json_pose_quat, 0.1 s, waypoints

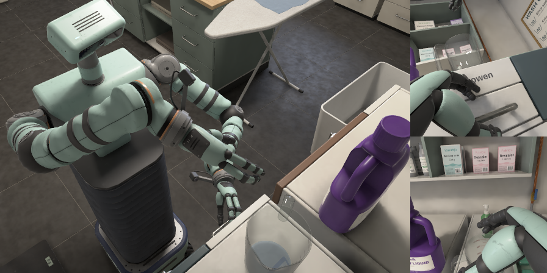R 624 13 1487, 27 72 -64, 96 -26 11, 79, tips 13 -6 104, 18 85 106, 4 86 106. L 579 34 1146, 64 -63 -44, -57 0 -82, 58, tips 13 -8 105, 18 -82 104, 4 -76 104. Camera 853 -275 1954, -50 43 -75, 66 75 0
{"right": {"position": [0.624, 0.013, 1.487], "rotation": [0.217, -0.703, -0.569, -0.367], "gripper": 0.079, "thumb": [0.013, -0.006, 0.104], "index": [0.018, 0.085, 0.106], "middle": [0.004, 0.086, 0.106]}, "left": {"position": [0.579, 0.034, 1.146], "rotation": [0.099, -0.478, 0.700, -0.521], "gripper": 0.058, "thumb": [0.013, -0.008, 0.105], "index": [0.018, -0.082, 0.104], "middle": [0.004, -0.076, 0.104]}}

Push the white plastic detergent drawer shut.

{"right": {"position": [0.630, 0.014, 1.485], "rotation": [0.219, -0.704, -0.568, -0.367], "gripper": 0.078}, "left": {"position": [0.569, 0.044, 1.144], "rotation": [0.095, -0.481, 0.703, -0.516], "gripper": 0.063, "thumb": [0.013, -0.011, 0.105], "index": [0.018, -0.076, 0.105], "middle": [0.000, -0.099, 0.102]}}
